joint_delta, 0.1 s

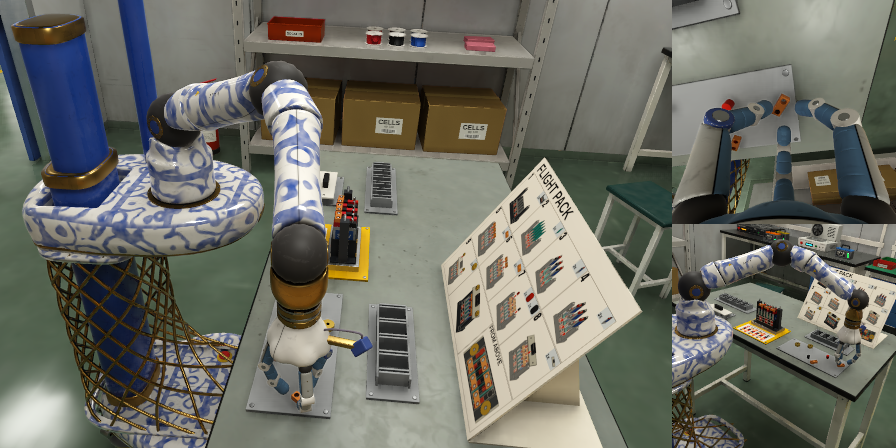R joints 32 63 -48 71 46 66 49, 378 -485 35, 0 0 -100, -65 -76 0, 31, tips 0 -23 146, 20 11 147, -20 12 147. Torso joints 527. Base. Camera 439 -1007 658, -3 85 -53, 100 6 4

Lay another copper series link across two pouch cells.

R501504504503502493493501t500500500i500500500m500500500 B500500500
